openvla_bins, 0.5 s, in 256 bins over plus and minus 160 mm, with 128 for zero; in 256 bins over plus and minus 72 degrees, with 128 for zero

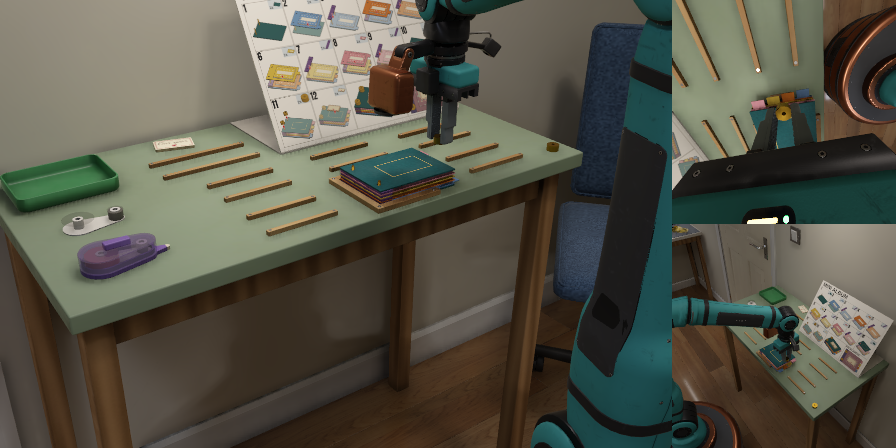R 170 -147 1295, 1 88 47, 60 37 -71, 20. Camera 1340, 0 -89 -46

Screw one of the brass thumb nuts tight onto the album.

73 155 79 128 70 97 29
